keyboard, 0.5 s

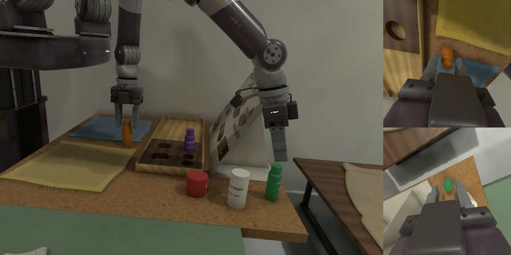R 227 226 557, 27 96 -9, -31 0 -95, 44. L -196 272 826, -1 100 1, -100 -1 4, 44. Base. Camera 1134, 2 31 95, 100 -8 0

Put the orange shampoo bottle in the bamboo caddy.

L> s1 x25
